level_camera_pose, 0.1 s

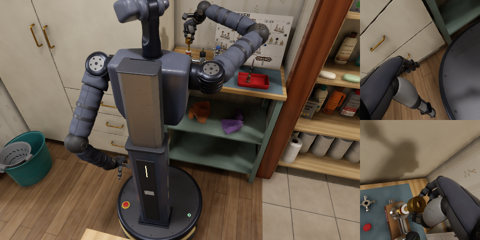R 60 629 1349, 1 100 -1, -52 1 85, 21, tips 15 21 124, 15 71 125, 7 45 63, -10 43 56, -22 42 50. L -334 1264 901, 0 100 0, -16 0 -99, 96, tips 15 12 123, 21 -106 124, 4 -106 125, -13 -107 122, -28 -104 102. Base. Camera 1673, 1 68 73, 100 -1 0
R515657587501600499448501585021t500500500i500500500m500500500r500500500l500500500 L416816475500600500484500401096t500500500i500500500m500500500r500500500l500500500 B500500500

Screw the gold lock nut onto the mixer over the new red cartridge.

R515661587501600499448501585006t501519496i502482495l501500500
